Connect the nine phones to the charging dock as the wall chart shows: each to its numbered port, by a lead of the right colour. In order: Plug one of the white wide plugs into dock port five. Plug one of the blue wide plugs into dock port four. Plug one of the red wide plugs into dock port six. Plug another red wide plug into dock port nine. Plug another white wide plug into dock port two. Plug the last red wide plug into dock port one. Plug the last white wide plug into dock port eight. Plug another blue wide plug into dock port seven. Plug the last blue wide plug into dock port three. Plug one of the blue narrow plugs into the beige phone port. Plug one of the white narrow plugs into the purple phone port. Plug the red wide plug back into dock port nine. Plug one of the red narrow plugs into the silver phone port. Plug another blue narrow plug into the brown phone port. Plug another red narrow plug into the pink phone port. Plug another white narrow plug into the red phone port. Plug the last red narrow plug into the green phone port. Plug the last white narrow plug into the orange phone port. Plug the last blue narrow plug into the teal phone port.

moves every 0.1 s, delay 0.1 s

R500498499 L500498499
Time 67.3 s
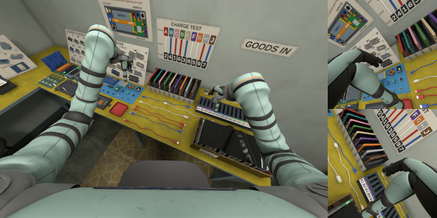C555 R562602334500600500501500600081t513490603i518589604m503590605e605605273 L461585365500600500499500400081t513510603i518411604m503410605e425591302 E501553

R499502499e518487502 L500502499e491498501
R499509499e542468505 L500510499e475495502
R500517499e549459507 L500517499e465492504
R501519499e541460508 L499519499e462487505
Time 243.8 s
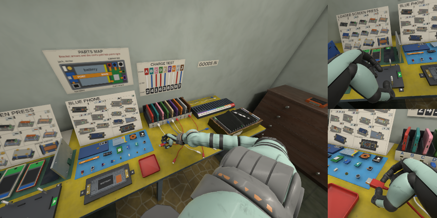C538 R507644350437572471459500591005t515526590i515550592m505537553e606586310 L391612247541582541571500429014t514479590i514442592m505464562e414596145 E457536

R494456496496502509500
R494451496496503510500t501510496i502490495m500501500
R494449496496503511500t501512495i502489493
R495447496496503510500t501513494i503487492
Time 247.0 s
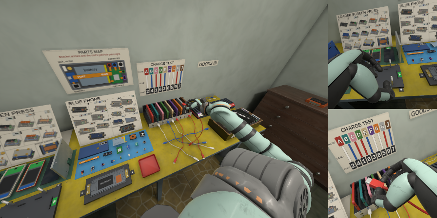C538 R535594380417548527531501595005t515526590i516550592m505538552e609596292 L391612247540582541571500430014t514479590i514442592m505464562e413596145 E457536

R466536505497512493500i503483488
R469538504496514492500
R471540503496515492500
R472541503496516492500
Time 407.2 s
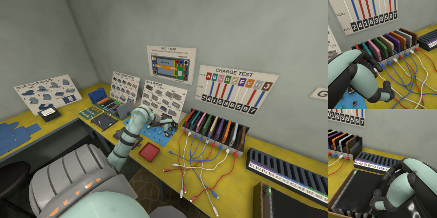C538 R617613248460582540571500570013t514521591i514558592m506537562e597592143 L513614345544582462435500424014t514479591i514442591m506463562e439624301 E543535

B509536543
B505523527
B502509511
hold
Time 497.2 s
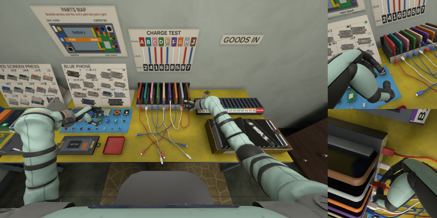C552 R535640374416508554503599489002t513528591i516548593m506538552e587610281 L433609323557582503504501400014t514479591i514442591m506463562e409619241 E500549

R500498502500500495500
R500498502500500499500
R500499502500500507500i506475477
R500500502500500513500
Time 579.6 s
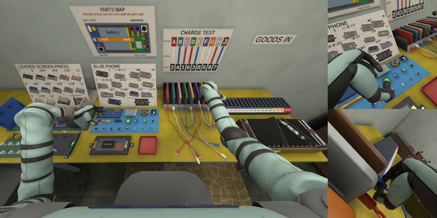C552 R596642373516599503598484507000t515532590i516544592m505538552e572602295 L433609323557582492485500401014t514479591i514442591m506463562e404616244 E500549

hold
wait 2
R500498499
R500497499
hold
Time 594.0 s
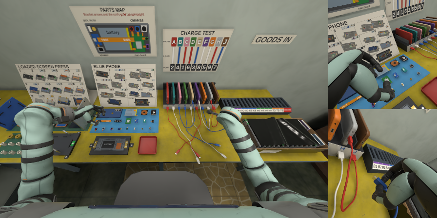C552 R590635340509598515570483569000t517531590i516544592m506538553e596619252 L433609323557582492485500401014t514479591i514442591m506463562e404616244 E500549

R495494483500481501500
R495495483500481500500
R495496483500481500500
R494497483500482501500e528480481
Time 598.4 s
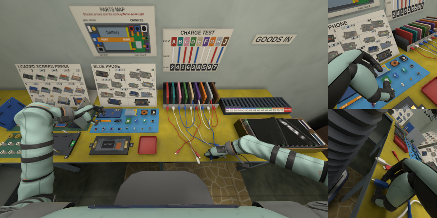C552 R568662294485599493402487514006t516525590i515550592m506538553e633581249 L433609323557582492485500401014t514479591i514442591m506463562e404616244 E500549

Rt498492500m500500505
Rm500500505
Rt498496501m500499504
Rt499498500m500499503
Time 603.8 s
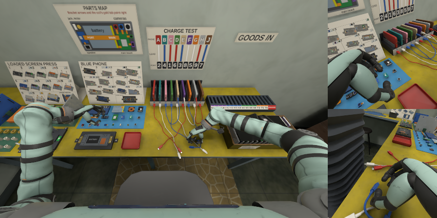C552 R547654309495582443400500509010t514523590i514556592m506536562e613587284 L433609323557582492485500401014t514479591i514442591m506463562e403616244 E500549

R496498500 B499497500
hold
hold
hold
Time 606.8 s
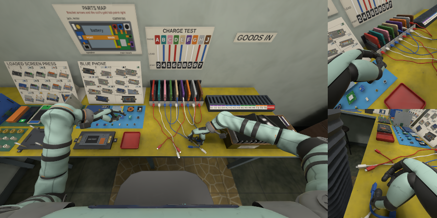C552 R547652309477582447408500540010t514523590i514556592m506536562e621585275 L452615319543589485466500406000t528434579i524408602m505466554e411620247 E500549

R504496497500519500500 L549513490504515509500e525508510
R505497496500519500500 L549513489505515508500e527507508
R505497496500519500500 L549513488506515508500e528507507
R505498497501519500500 L549513489506515508500e529507507
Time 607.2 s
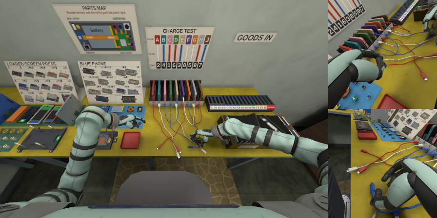C552 R549651308461582458426500568010t514523590i514556592m506536562e628580265 L476623314525595483443500418000t528434579i524408602m505466554e425624251 E500549

R504499497500519500500 L549513489506515507500e523503509
R504500497500519500500 L548513489507515506500e513499513
R504500497500519500500e506487497 L547514489507515506500e509497516
R502500496500518500500e505502484 L546517490507515506500e508496520
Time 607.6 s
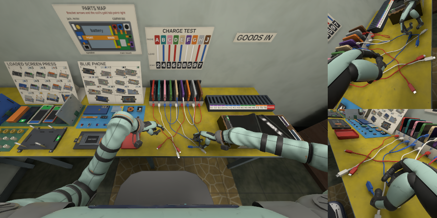C552 R550651308452582469446500584010t514523590i514556592m506536562e631576263 L495628310512599488428500431000t528434579i524408602m505466554e431625255 E500549

R501500496500517500500 L544519490508514505500e505493524
R502501497501518500500 L540523491508514504500e505494520
R503501497501520500500 L536528493508514503500e505492521
R503502497501520500500 L529530495507512503500e504493518
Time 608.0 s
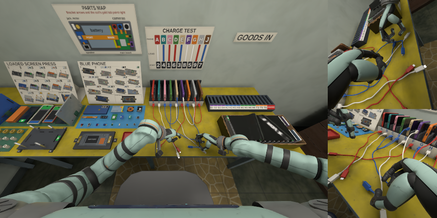C552 R551652307444582484474500596010t514523590i514556592m506536562e631587244 L516639306500600499413500451000t528434579i524408602m505466554e435622266 E500549

R503503498500520499500 L520528498506510502500e505496511
R503503498500520499500 L514523499505508501500
R502502497501519500500 L509517500504506501500
R501501497501513499500 L504510500502504500500
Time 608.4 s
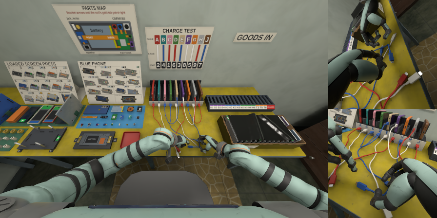C552 R553653307442582499500501600010t514523590i514556592m506536562e624598229 L525650306496600508407500463000t528434579i524408602m505466554e437620269 E500549

R500500498500506499500 L501503499
hold
hold
L499498500
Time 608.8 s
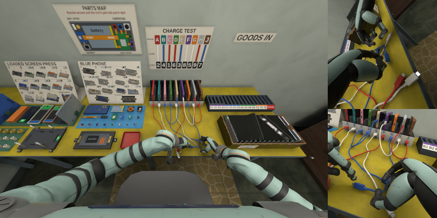C552 R554654307443582507512500599010t514523590i514556592m506536562e619603222 L527653306497599510406500467000t528434579i524408602m505466554e438620270 E500549

hold
hold
R498498499 L498497499
hold
hold
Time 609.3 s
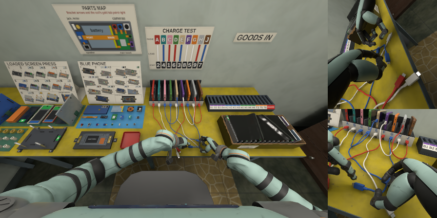C552 R553654307443582507512500599010t514523590i514556592m506536562e618604222 L526652306497599510406500466000t528434579i524408602m505466554e438620270 E500549

L500503498
L502507497
L502507498
L501505498
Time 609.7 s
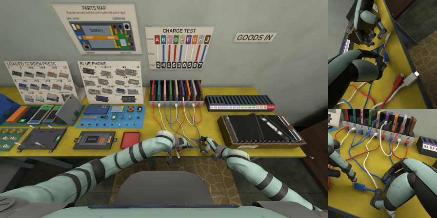C552 R553654307443582507512500599010t514523590i514556592m506536562e618604222 L527654305497599510406500466000t528434579i524408602m505466554e438621269 E500549

L500503499
L499501501
L499501503
L499502503
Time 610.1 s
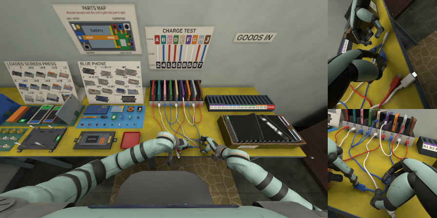C552 R553654307443582507512500599010t514523590i514556592m506536562e618604222 L527656305497599510406500466000t528434579i524408602m505466554e438621269 E500549

L499502503
L499502503
L499501502
L499501501
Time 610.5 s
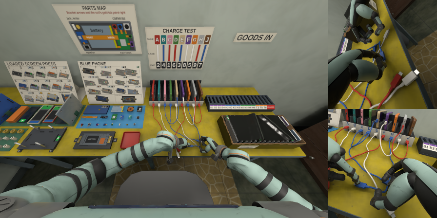C552 R553654307443582507512500599010t514523590i514556592m506536562e618604222 L527658307497599510406500466000t528434579i524407602m505466554e439620270 E500549

hold
L499500499
hold
Li499502501
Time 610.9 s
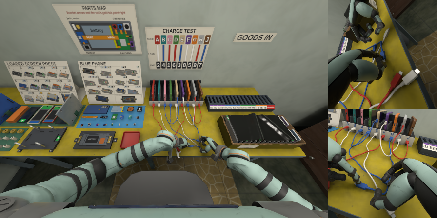C552 R553654307443582507512500599010t514523590i514556592m506536562e618604222 L527658307497599510406501466000t528434579i524407601m505466554e438620270 E500549

hold
hold
hold
hold
Li500503501
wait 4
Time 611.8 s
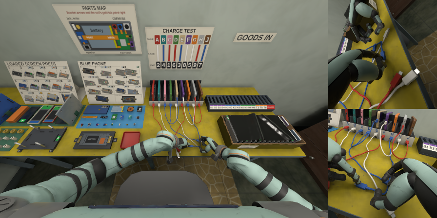C552 R553654307443582507512500599010t514523590i514556592m506536562e618604222 L527658307497599510406501466000t528434579i524407602m505466554e438620270 E500549

hold
hold
hold
Li500503501
hold
hold
hold
hold
hold
hold
Li499503501
hold
hold
hold
hold
Li500503501
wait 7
Li501502500
hold
hold
Li500503501
Li500504501
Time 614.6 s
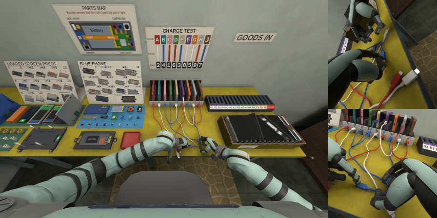C552 R553654307443582507512500599010t514523590i514556592m506536562e618604222 L527658307497599510406501466000t528434579i525408601m505466554e438620270 E500549

hold
Li499504502
hold
hold
Li500501501
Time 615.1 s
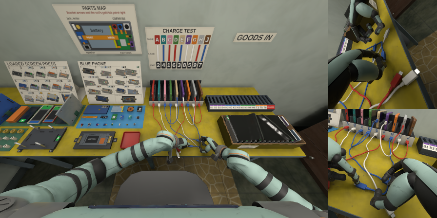C552 R553654307443582507512500599010t514523590i514556592m506536562e618604222 L527658307497599510406501466000t528434579i524409602m505466554e438620270 E500549

hold
R491503501 Li500500501
R481509502 Li500501500
R478513503
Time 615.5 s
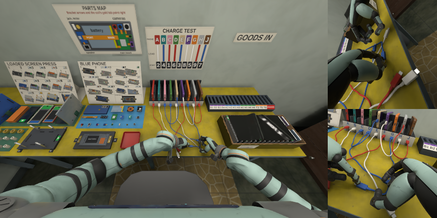C552 R552654307443582507512500599010t514523590i514556592m506536562e617605222 L527658307497599510406501466000t528434579i524409603m505466554e438620270 E500549

R480514503 Li499503500
R486513501 Li500500499
R493511500
R497506500
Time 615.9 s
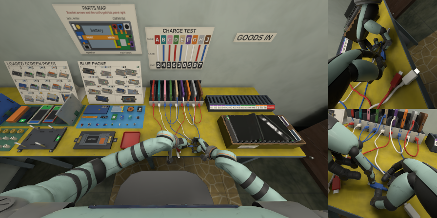C552 R544661308443582507512500599010t514523590i514556592m506536562e609612223 L527658307497599510406501466000t528434579i524409602m505466554e439620270 E500549

Li500502501
Ri500498500
Rt500503499i501496499m500500499 L499499500
Rt500506498i501493497m500500497 Li500501501
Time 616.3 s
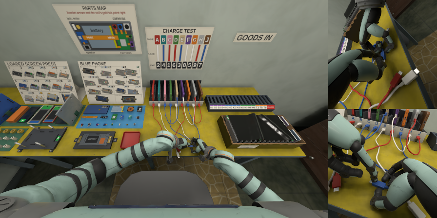C552 R543662309443582507512500599009t515524590i515554591m506536562e608613224 L527658307497599510406501466000t528434579i524408602m505466554e438620270 E500549

Ri501494498
Rt500509497i501491497m500500497 Li499500501
R500499499t501514494i502488494m500500497
Rt501510496i502490495 Li499500500
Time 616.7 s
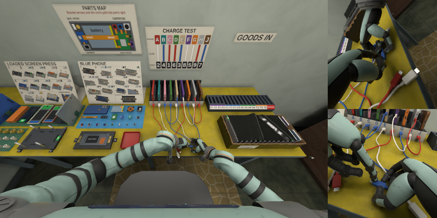C552 R543663309443582507512500599002t515528589i515550590m506536558e608613223 L527658307497599510406501466000t528434579i524408602m505466554e438620270 E500549

Rt501512494i502488494m500500497 Li499502500
Rt501514493i502486492
Rt501513493m500500497 Li500499500
Rt501511495i500488494 Li500499500
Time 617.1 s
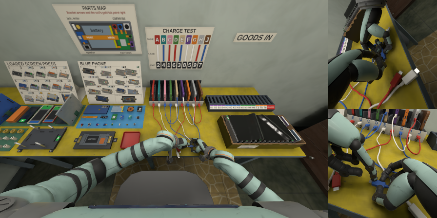C552 R544663308443582507512500599001t515530589i518550591m506536555e608613223 L527658307497599510406501466000t528434579i524408602m505466554e438620270 E500549

Rt501513494i501486493m500501498
Rt502514492i501485491 Li501499499
Rt501516491i500483489
Rt502517490 Li501500500
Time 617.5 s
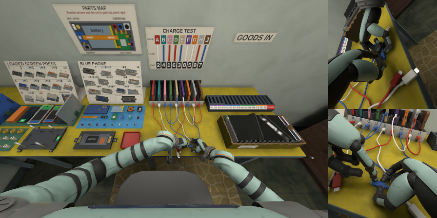C552 R544662308443582507512500599002t515529590i515550592m506537553e608613223 L527658308497599510406500466000t528434579i524407602m505466554e439620270 E500549

Li500501500
Li500502500
Li500502500
L499497499
L498494499i500502501
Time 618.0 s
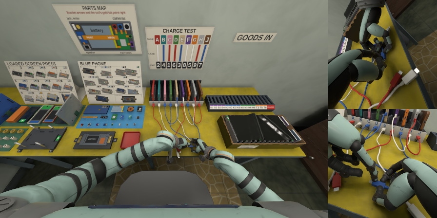C552 R544662308443582507512500599002t515529590i516550592m506537553e608613223 L527658307497599510406500466000t528434579i524408601m505466554e439620270 E500549

L495486500i500500501
L492477500
L484469502498497499500i500499500
L473463504494491498500
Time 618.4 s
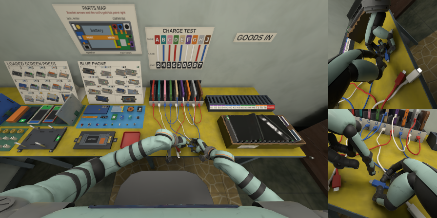C552 R544662308443582507512500599002t515529590i516550592m506537553e608613223 L525651308497600509406500466000t528434579i524408602m505466554e435619271 E500549

L464464506492487496500
L456470509491485495500
R499498499 L451475510490484495500
R499494499 L448479511491484495500
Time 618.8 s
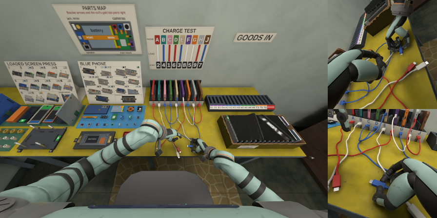C552 R544662308443582507512500599002t515529590i516550592m506537553e608613223 L511638310502600499413501451000t528434579i524408602m505466554e427618270 E500549

R501489500t502516491i503484490 L447481511491485494500e464491487
R503485499t502511494i502487493m500501499 L447482511491485494500
R504482499t501508496i501491495 L448482510492484493500
R507481498 L448482510493484493500
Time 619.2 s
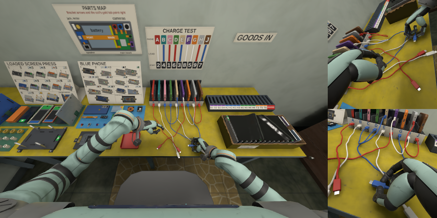C552 R544659308443582507512500599002t514529590i515550592m506538553e610612223 L489630315513598487427500432000t528434579i524408602m505466554e411614265 E500549

R506485498 L447482511493485493500e468485480
R503493499 L448482511494485492500e472486479
L448482510494485491500e473485478
L448482510495485491500e476484478
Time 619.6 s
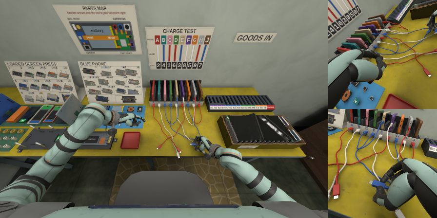C552 R547654308443582507512500599002t514529590i515550592m506538552e613609223 L466622320528594482445500417000t528434579i524408602m505466554e396608256 E500549

L449482510496485491500e480485478
L450483509496485491500e483487480
R500498499 L454485508496486492500e487489483
L461486507497488493500e491491487
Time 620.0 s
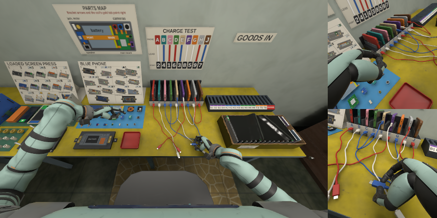C552 R547653308443582507512500599002t514529590i515550592m506538552e613609223 L442613325547587484468500405000t528434579i524408602m505466554e386600245 E500549

L470488505499491495500
L478492503499493496500
L486495502499496497500
hold
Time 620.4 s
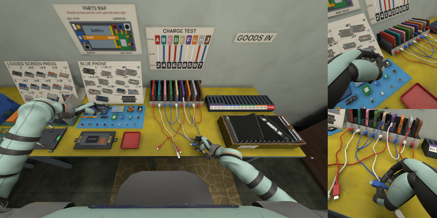C552 R547653308443582507512500599002t514529590i515550592m506538552e613609223 L430610327556582488480500402000t528434579i524408602m505466554e384598242 E500549

L500498500
hold
hold
hold
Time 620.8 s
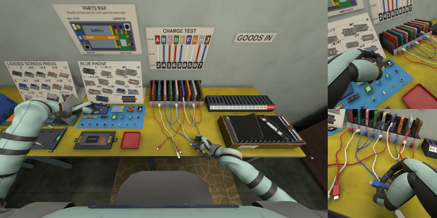C552 R547653308443582507512500599002t514529590i515550592m506538552e613609223 L429609327557582489481500402000t528434579i524408602m505466554e384597242 E500549

hold
R502499500 L502499499
hold
hold
hold
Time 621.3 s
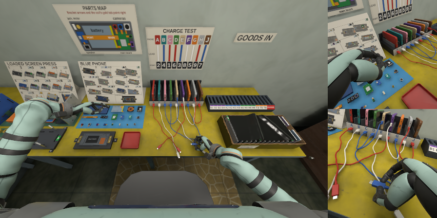C552 R547653308443582507512500599002t514529590i515550592m506538552e614609223 L429609327556582489481500402000t528434579i524408602m505466554e384598242 E500549

R503492505496504501500
R505485511492509502500
R505483514489511503500
R505483514488512504500
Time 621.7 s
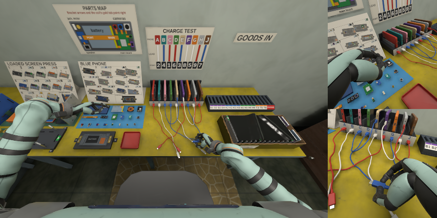C552 R548650312442581505520509598002t514529590i515550592m506538552e613610225 L429609327556582489481500402000t528434579i524408602m505466554e384598242 E500549

R506482514488513504500
R506483514488513505500
R506483514488512506500e501500523
R506484514488512506500e502498524
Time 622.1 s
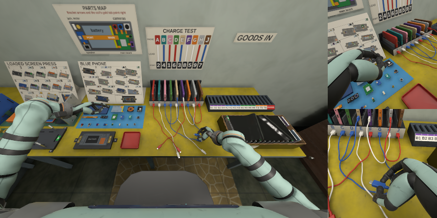C552 R551642318436577502537528589002t514529590i515550592m506538552e612612234 L429609327556582489481500402000t528434579i524408602m505466554e384598242 E500549

R507485515489513507500e501498522
R507486516490513508500
R507488517490513508500
R508490518490513508500
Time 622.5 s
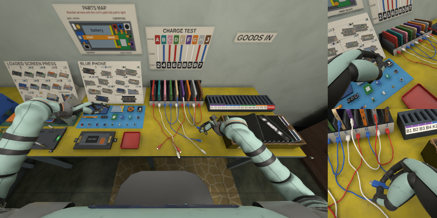C552 R553636325428570502548547574002t514529590i515550592m506538552e613611243 L429609327556582489481500402000t528434579i524408602m505466554e384598242 E500549

R508491518491512509500
R508493518491512510500t502509496i502490495
R508495518492513510500
R508497519493513510500t502511494i502488493m500500501
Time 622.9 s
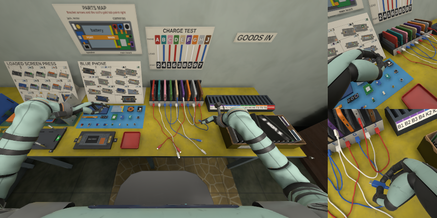C552 R556633333420559507553564556002t514529590i515550592m506538552e613609251 L429609327556582489481500402000t528434579i524408602m505466554e384598242 E500549

R508498519493513511500t502513493i503487492
R508500518493513511500t502515492i503485491 L500499499
R508502519494513511500t502516491i503484490
R508503519495513512500t503518489i504483488
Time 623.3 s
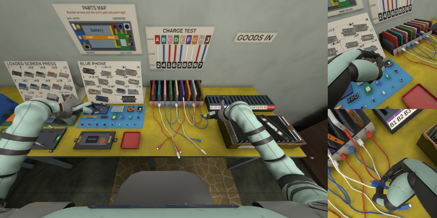C552 R560633344413545519549580535002t515529590i516549592m506538553e610609257 L429609327556582489481500402000t528434579i524408602m505466554e384598242 E500549

R508503518495513512500
R508503518496513513500
R508503518497513513500
R507503518498513512500e487507505
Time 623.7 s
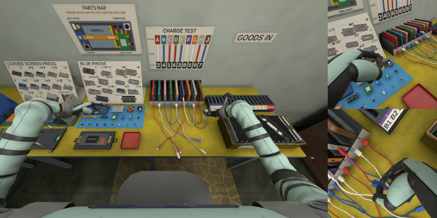C552 R563634351410531532539589523002t515529590i515549592m506538553e608610259 L429609327556582489481500402000t528434579i524408602m505466554e384598242 E500549

R507503518498513512500e486508505
R506503518499513513500
R505504518499513513500
R505504519500513513500
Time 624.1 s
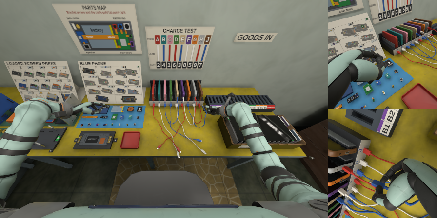C552 R566636362415513550522597513002t515529590i515549592m506538553e601614262 L429609327556582489481500402000t528434579i524408602m505466554e384598242 E500549

R505504519501513513500
R504504518501513513500
R502505519502512512500
R501505520502510509500
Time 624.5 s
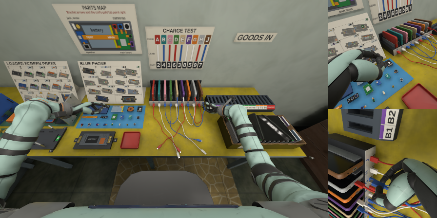C552 R568638371425496565505599512002t516529590i515549592m506538553e594616265 L429609327556582489481500402000t528434579i524408602m505466554e384598242 E500549

R501504518501506505500
R501502514
R500500507t501517490i504484489
R500499501t500512493i502488493m500500499
